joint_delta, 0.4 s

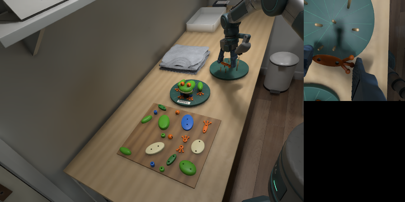R joints 61 62 62 -4 63 -115, 350 -598 97, -12 9 -99, -83 54 15, 75. Torso joints 268. Base. Camera 336 397 748, 38 -65 -66, -92 -35 -18

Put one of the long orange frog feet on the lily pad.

R497515509487468444496
